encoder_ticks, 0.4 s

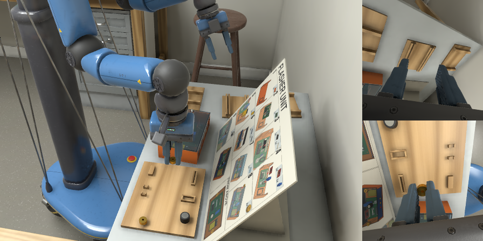R joints 33 8 99 0 -107 -129, 414 -436 97, 0 -1 -100, -100 -9 0, 16. L joints -26 3 112 0 -89 -47, 489 18 154, 39 -19 -90, 89 32 32, 46. Torso joints 755. Base. Camera 542 -1037 695, -14 77 -62, 98 18 0
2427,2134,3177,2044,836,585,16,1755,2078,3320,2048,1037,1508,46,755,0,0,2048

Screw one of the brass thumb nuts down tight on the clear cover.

2323,2066,3255,2046,825,250,0,1755,2077,3320,2048,1037,1508,46,755,0,0,2048
